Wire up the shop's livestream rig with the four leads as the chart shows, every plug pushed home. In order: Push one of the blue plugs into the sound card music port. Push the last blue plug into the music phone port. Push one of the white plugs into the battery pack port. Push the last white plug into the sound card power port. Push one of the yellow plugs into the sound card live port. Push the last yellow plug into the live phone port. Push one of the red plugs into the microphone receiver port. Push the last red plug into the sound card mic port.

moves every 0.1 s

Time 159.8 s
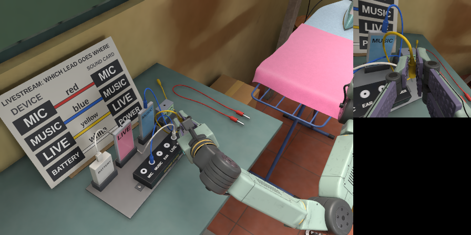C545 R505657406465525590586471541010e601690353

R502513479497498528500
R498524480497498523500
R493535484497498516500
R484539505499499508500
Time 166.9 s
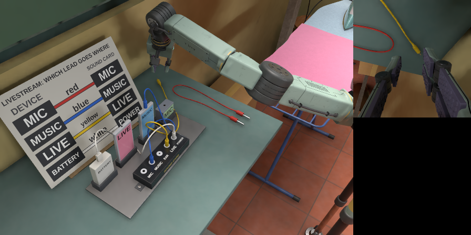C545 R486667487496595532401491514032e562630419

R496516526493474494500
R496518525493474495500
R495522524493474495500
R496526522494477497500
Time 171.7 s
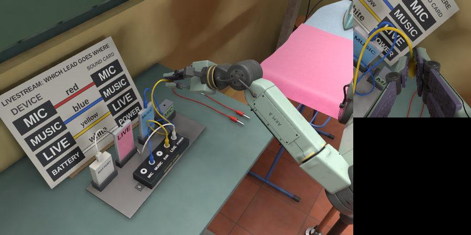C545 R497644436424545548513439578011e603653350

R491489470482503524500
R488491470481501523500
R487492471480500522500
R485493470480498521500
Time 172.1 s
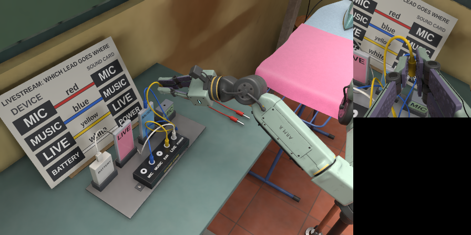C545 R492640423413530540531471590011e610657346

R481494468480497519500
R473500465484497514500
R465506465490498509500e497503501
R458517472e485508506
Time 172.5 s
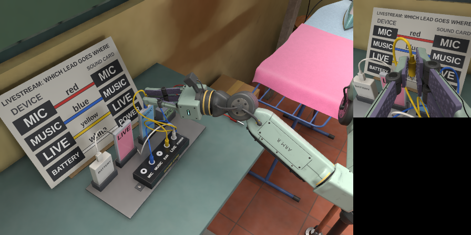C545 R482640410407519531532499595011e611659345

R455524482e477510510
R462525494
R475520501
R488511502
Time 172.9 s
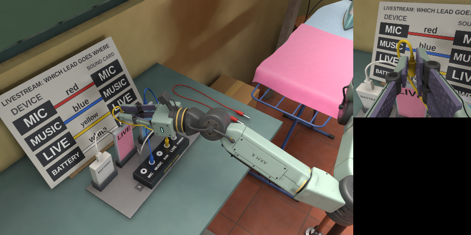C545 R466649405407518531532500595011e602663349

hold
hold
R500500501500500500500
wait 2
R501503500
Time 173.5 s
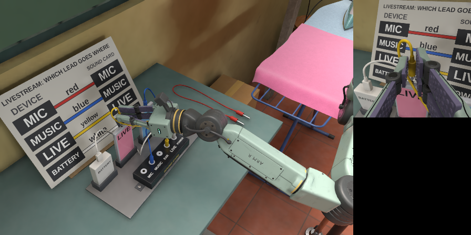C545 R465650405407518531531500595011e601664350

R501505501500500501500
R501506501
R500505500
R500505499
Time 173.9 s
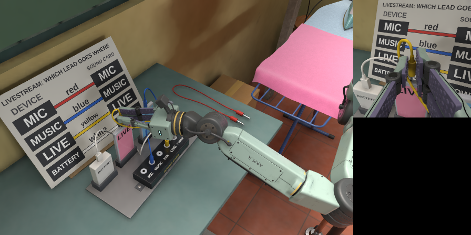C545 R466652406406517531531500595011e602666349

R500505499
R500504500
hold
hold
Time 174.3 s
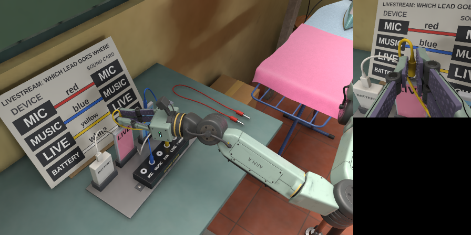C545 R466653405406517531531500595011e602667349

R500505500
R500508500
R499510500500500498500
R499511500
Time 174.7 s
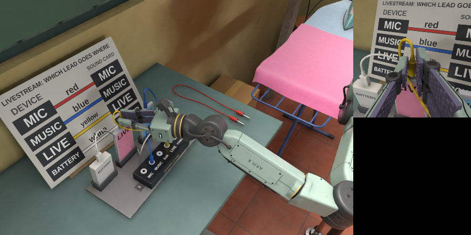C545 R466654405406516531531500595011e602668349

R499513500499500497500
R499515500
hold
hold
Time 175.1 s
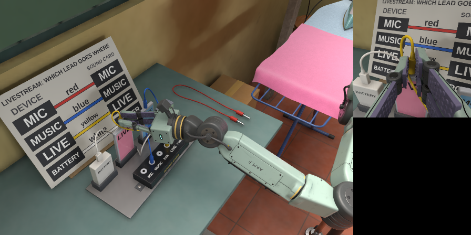C545 R466655405406516531531500595009e602669349

hold
hold
hold
hold
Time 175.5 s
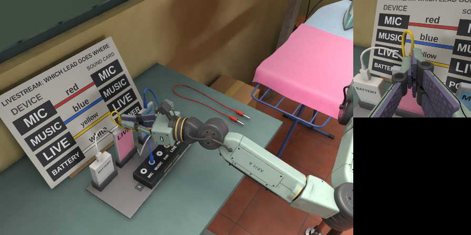C545 R467657405406518531531500595000e603670349

R498500502500500499500
R500495501500500500508
R500493501
R500493501500500500529
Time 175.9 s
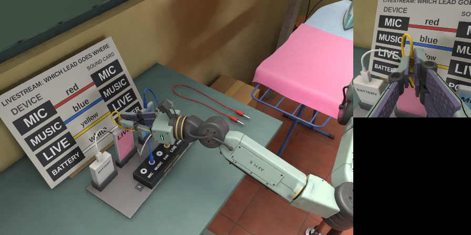C545 R467655405406517531531500595010e603669349

R499497500500500500500e500494500
hold
hold
hold
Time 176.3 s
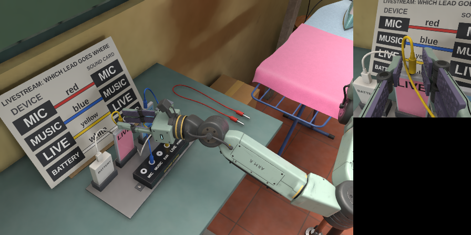C545 R466654405406517531531500595029e603667349

hold
hold
R498500502501496505497
R496500504502492509500
R495502504503489512500
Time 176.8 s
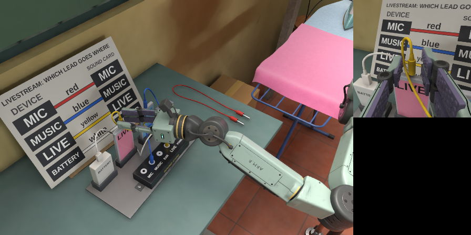C545 R466654405405513527528501596028e601675350

R496500502503489512500
R498501501503493508500
hold
hold
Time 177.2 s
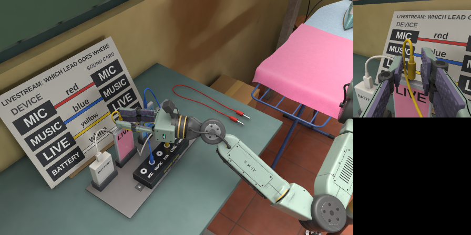C545 R465655406401500516516500599026e598691356

R500500500500500500474
hold
R500500500
hold
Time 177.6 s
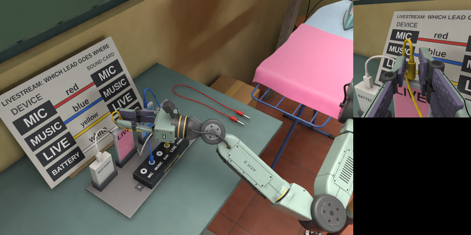C545 R465655406401500516516500599015e598691356

hold
hold
hold
hold
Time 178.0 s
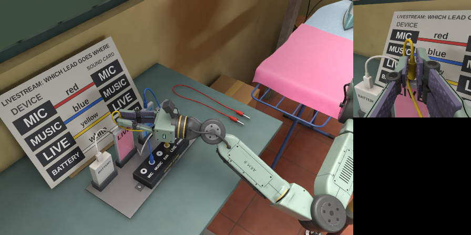C545 R465655406401500516516500599010e598691356

hold
hold
R500500501500493500500
R500499503500487500500
R500499502500489500500e481539533
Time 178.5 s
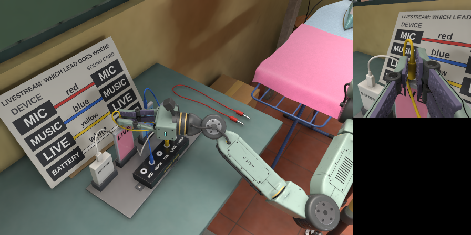C545 R465654406400500507507500600010e595695360

R500500501500495500500e487536529
R500502500
hold
hold
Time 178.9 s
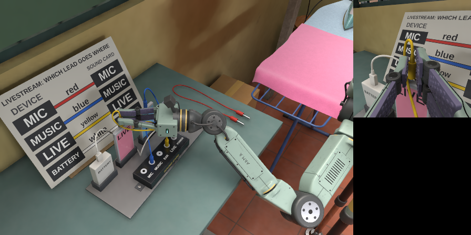C545 R465654406400499502502500600010e591704367

R500504500500501499500
R500507499501503498500
R499509499
R499511500500501497500
